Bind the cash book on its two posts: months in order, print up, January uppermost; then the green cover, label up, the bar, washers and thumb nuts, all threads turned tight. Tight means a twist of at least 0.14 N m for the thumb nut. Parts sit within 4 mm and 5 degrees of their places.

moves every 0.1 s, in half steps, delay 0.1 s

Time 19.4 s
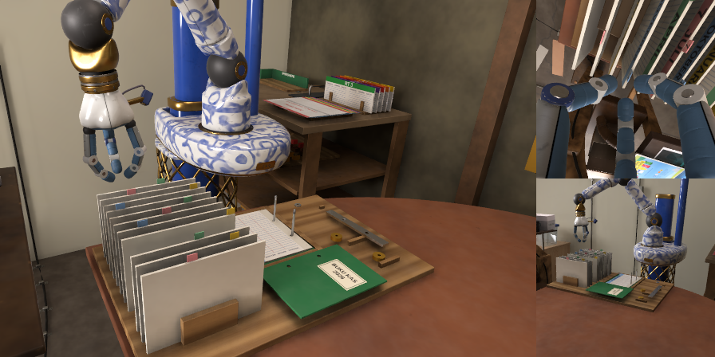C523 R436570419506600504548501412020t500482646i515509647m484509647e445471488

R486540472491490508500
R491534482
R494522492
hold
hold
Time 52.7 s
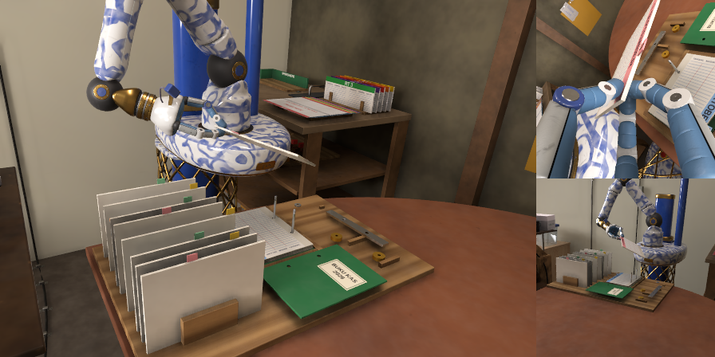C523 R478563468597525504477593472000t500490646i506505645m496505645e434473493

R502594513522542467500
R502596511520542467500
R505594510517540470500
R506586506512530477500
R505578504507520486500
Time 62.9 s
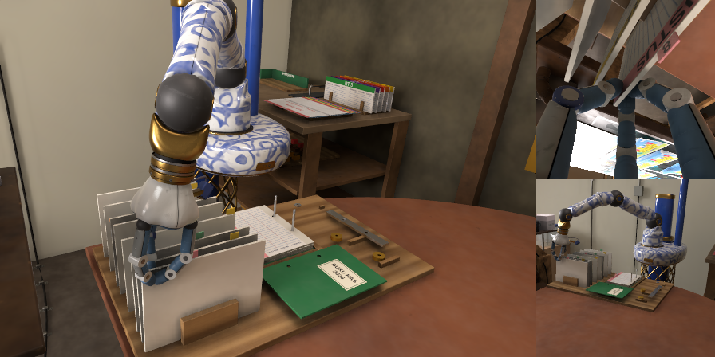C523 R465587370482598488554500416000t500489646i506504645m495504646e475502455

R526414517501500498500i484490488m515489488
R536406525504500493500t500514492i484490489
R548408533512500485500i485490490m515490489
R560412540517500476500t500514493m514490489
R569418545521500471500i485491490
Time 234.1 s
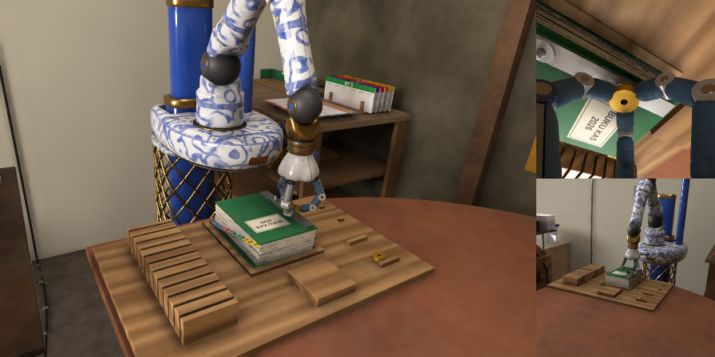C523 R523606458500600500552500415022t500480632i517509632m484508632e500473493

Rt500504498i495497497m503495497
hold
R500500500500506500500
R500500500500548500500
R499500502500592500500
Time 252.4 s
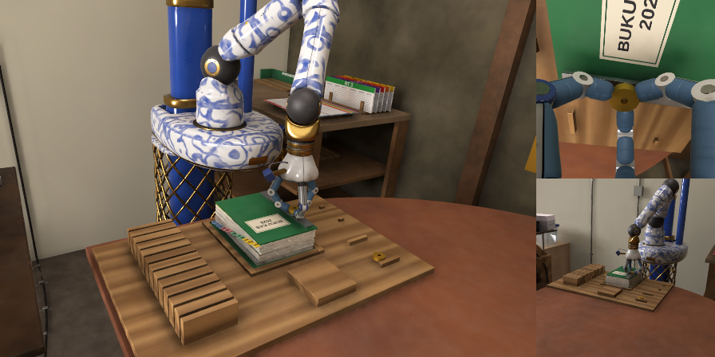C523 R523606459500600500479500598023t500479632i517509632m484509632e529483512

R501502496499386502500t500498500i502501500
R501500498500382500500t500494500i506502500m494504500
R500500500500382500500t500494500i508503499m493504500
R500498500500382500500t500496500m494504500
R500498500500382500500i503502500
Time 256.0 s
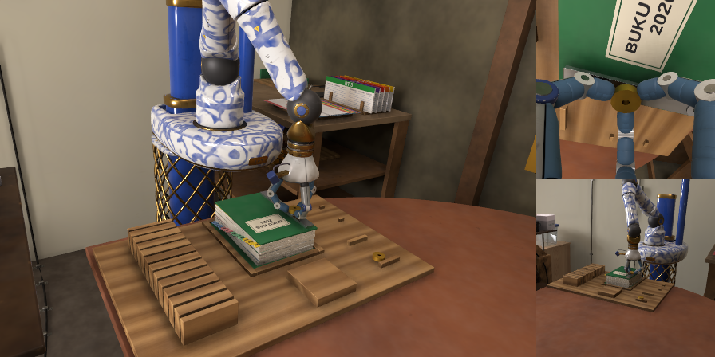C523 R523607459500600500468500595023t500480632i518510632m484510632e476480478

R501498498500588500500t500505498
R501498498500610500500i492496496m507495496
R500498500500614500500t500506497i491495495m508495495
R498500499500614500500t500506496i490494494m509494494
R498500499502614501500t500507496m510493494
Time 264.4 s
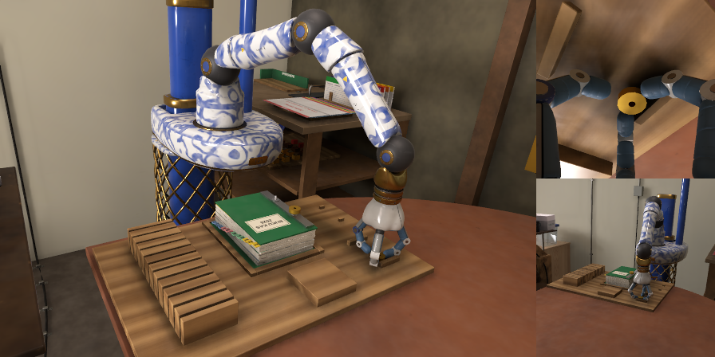C523 R570624442500600501562500422031t500477633i521512632m479512632e527508485

Rt500503500i500501500m504498500
Rt500503500i500501500m500501500
Rt500503500m499501500
Rt500504500
Rt500504500
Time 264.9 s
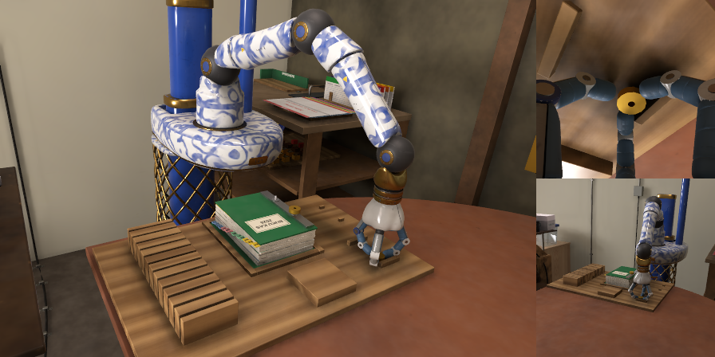C523 R570624442500600501562500422027t500481633i521511633m480511633e527508485

Rt500504500
Rt500504500
hold
Rt500504500
Rt500499499i498499499m502499499
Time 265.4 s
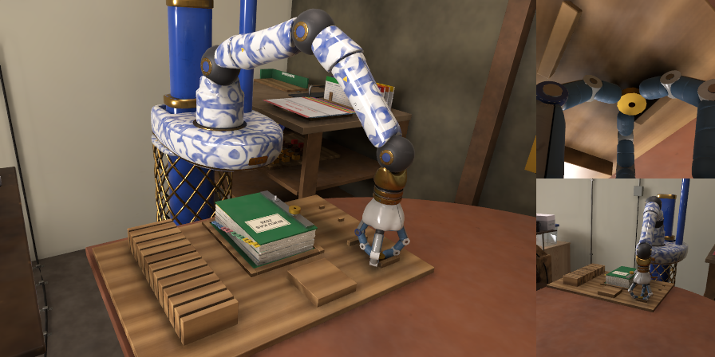C523 R570624442500600500562500422024t500487633i520512633m479512633e527508485

Rt500501498i495497498m506497497
Rt500503496i491495495m509495494
Rt500505496m509495494
Rm508496495
Rt500504498i492497496m508497496
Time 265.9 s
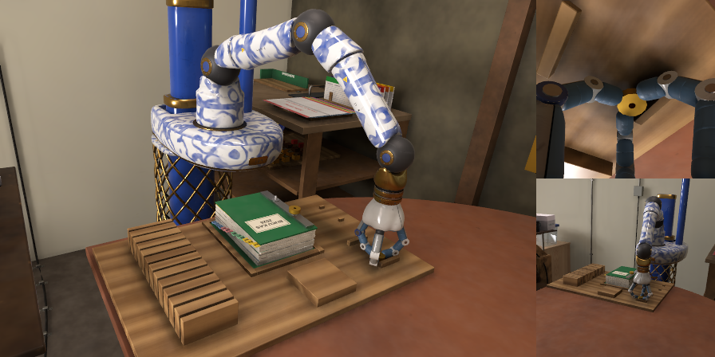C523 R570624442500600501562500422020t500488631i519510631m481510631e527508485

hold
hold
R500492500
R497484501500498500500
R492470506500486500500
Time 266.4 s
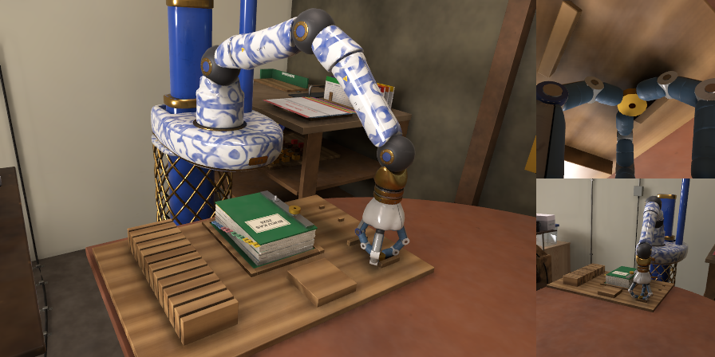C523 R570624442500600500562500422020t500488631i518510631m481510631e527507485

R482460511500470500500
R469450517498444499500
R455448525498422499500
R445448530500406500500
R440452532501400503500
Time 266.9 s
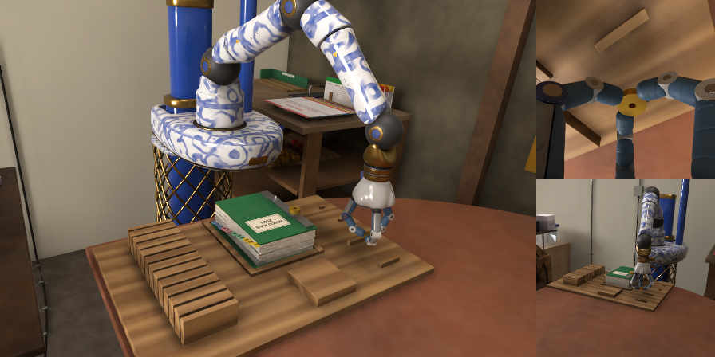C523 R562612447501600499590499457020t500488631i518510631m481510631e520495486

R440454532499398502500
R442456533500398500500
R440462532501398503500
R440470532501398503500
R440480532499398502500
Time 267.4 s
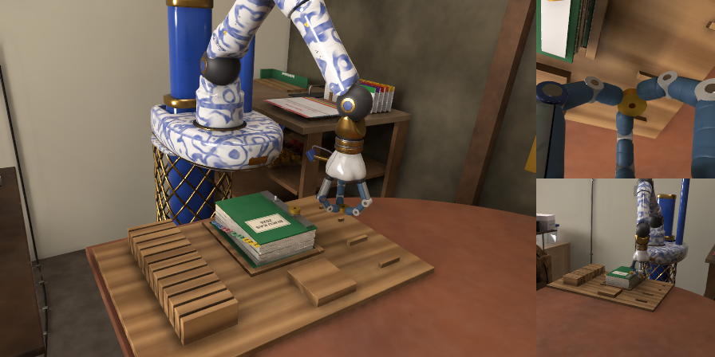C523 R547602455500600500589500546020t500488631i518510631m481510631e503480487

R440488532500396500500
R442494533502398501500
R442496533502398501500
R440494532499398502500
R440494532499398502500
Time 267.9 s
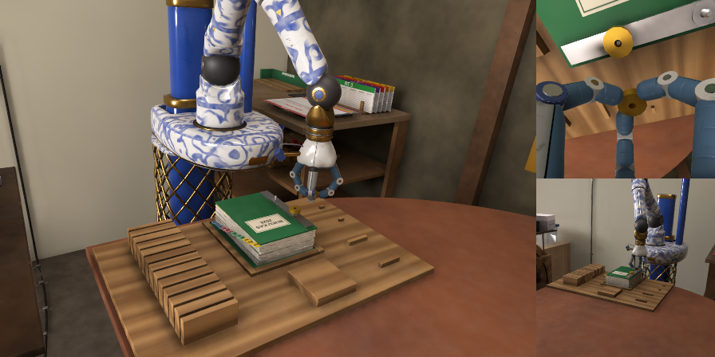C523 R531599464500600500516500599020t500488631i518510631m481510631e488473488

R442494533500398500500
R442496533500398500500
R445498530500406500500i492497495m508498497
R452502528500418500500
R466504518502442501500
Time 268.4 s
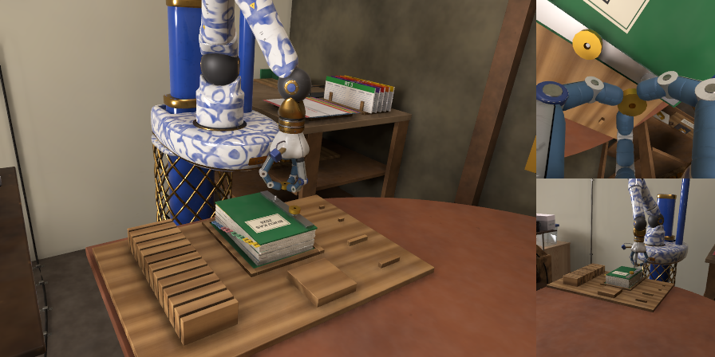C523 R517598472501600500434501575020t500488631i518510631m481510632e474469490

R482506511501466503500m509497496
R492506504i492497496
R497504501500496500500
R500500500
hold
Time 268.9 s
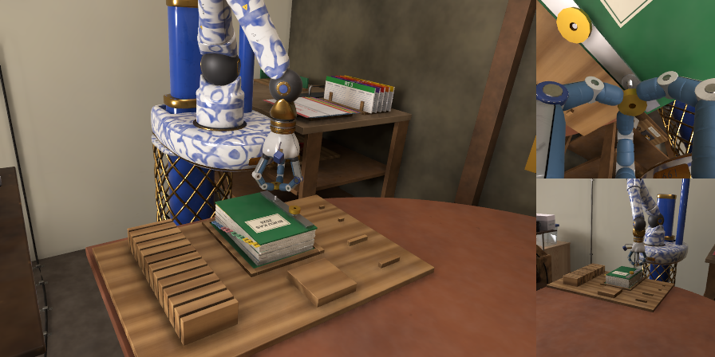C523 R513599474500600500418500558020t500489631i518510631m481510632e470469489

hold
hold
R500506500
R500514500
R502520501
R503522499
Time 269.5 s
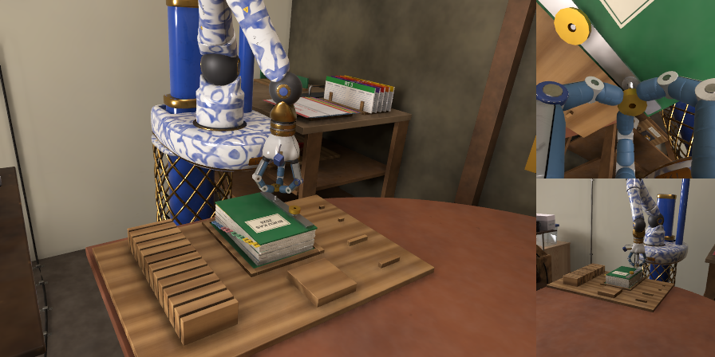C523 R513601474500600500419500558020t500489631i518510631m481510632e470470488

R501518498
R500514500
R500510500
R500508500
R500506500
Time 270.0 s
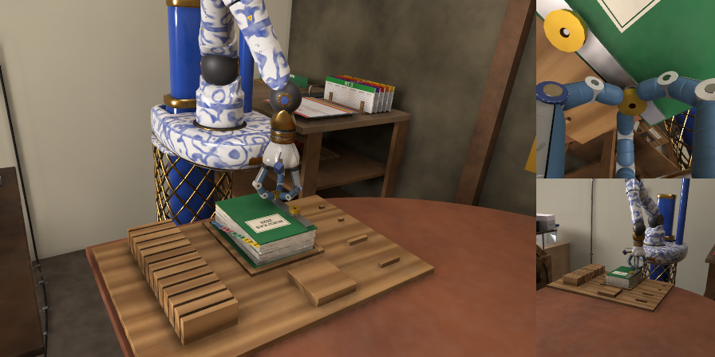C523 R513605474500600500419500558020t500489631i518510631m481510632e473473485

R500502500
hold
hold
R497500497500548500500
R493500496500598500500
R491500495500620500500
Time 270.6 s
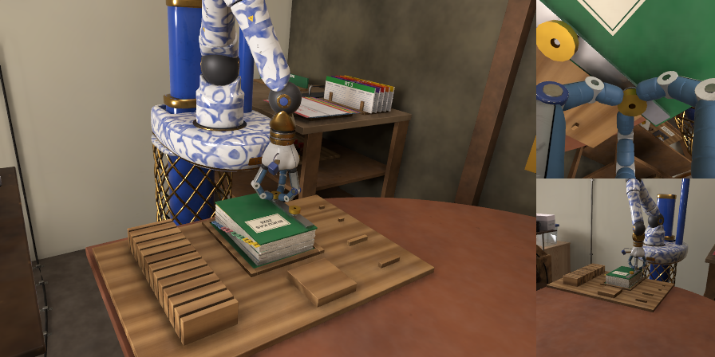C523 R513606474500600500433500575019t500489631i518509631m481510632e474472486

R491502497500622500500
R490500499500622500500e538486526
R491500501502622501500e536488523
R492502504502624501500
R492502506500622500500i492498496m509497495
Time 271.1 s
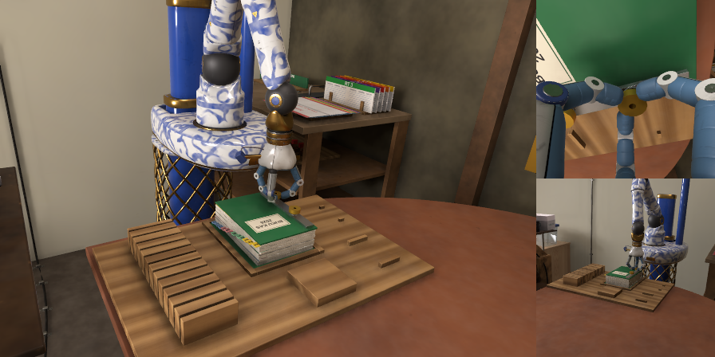C523 R511606474500600500537500593019t500489631i518509631m481511632e483469492

R494500506500622500500
R495500509500622500500
R497502509502622501500
R499502508502622501500
R501500509502622501500
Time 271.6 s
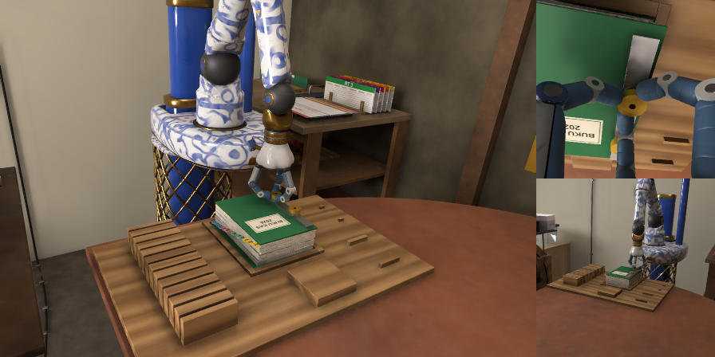C523 R510606475500600500600500509019t500489631i518509631m482511631e491467497

R503500510500620500500
R504502508500620500500
R506500506500622500500
R507500504500622500500t500502499i491499497
R509502503500622500500
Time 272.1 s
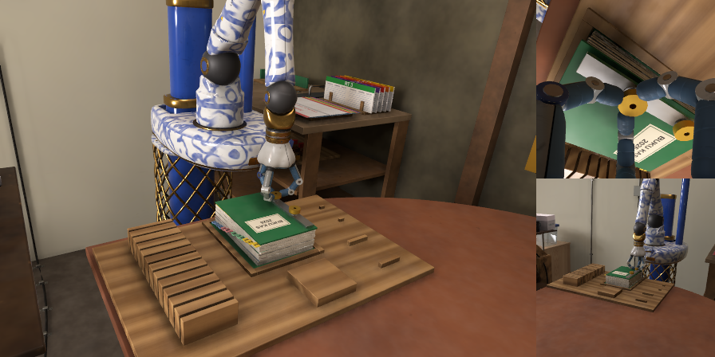C523 R511606477500600500553500415019t500489631i518510631m482511631e498467502

R508502501500620500500
R509500499501620498500
R508502496501622498500i491498496
R506502494502622501500
R506502494502620501500
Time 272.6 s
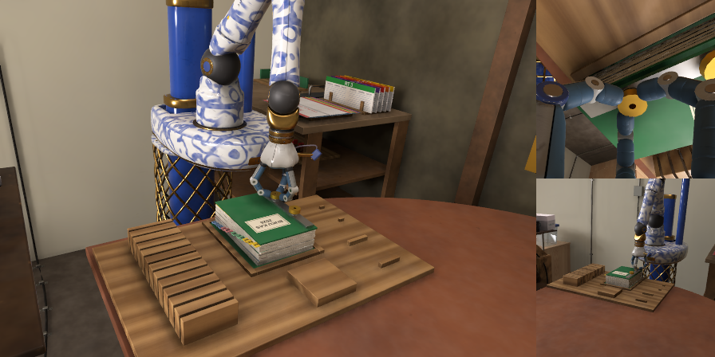C523 R513606477500600500448500414020t500489631i518510631m482510631e506468507

R504502493500620500500
R503502492500622500500
R501502492500622500500
R499502491500622500500
R497502490500622500500e542522525
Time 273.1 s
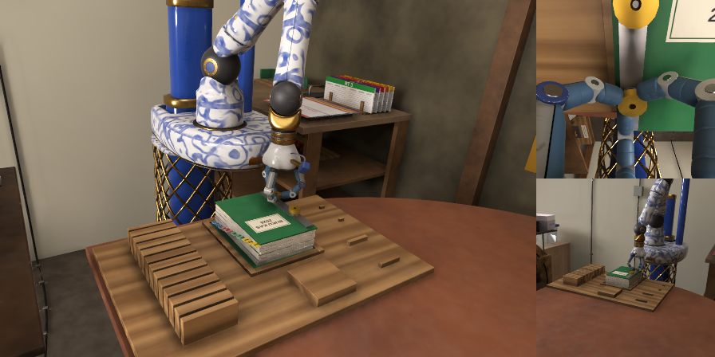C523 R514606475500600500400500507020t500489631i518510631m481510631e516471512

R494502492500622500500
R492502493500620500500
R491502495502622501500
R491502497502614501500
R494502498500572500500
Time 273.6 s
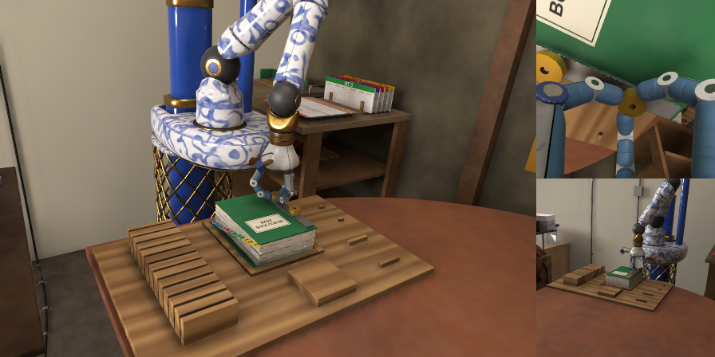C523 R513606474500600500461500592019t500489631i518510631m481510631e525476518

R496502499500528500500
hold
hold
R497502501500496500500i494499498m507497497
R497502501500486500500t500501500i498499499m503499499
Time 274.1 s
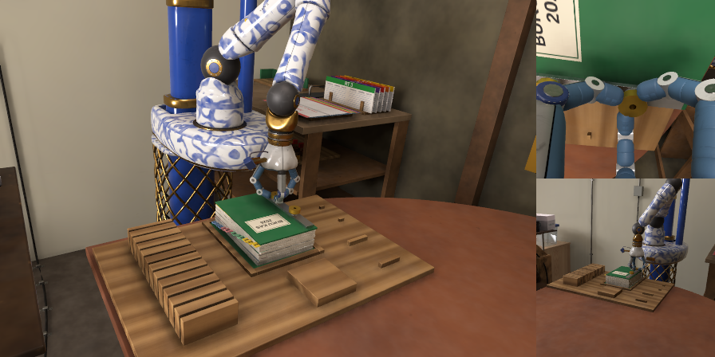C523 R512606473500600500482500598019t500489631i518510631m481511631e527478519

R497502508500446500500t500499500i501500500m500501500
R497502514499404502500t500498500i501501500m499501500
R497502514501382503500t500498500i502501500m499502500
R497502509502376501500t500499500i502502500m499503500
R498502506500374500500t500495500i505503501m496504500
